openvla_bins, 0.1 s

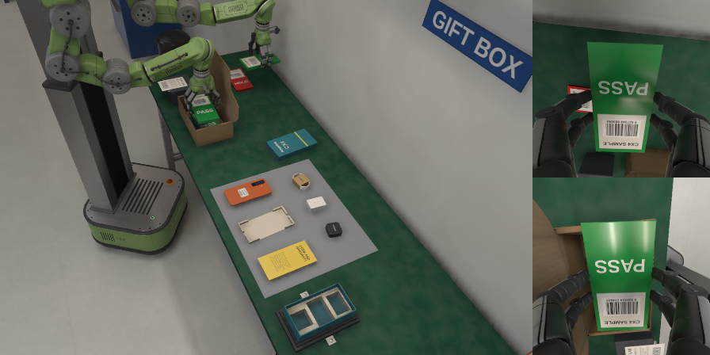R -255 -284 1624, -9 67 73, -92 22 -31, 81, tips 18 -50 147, 18 48 147, -18 48 147, -18 -49 146. L -29 -540 1848, -8 67 74, 50 67 -55, 81, tips 18 51 147, 18 -47 147, -18 -47 147, -18 50 147. Base. Camera 1133, 5 -68 -73

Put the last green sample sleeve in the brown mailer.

126 123 134 128 127 125 135 128 128 128 128 128 128 128 128 128 128 128 128 128 128 128 128 128 128 135 128 128 128 128 128 128 128 128 128 128 128 128 128 128 128
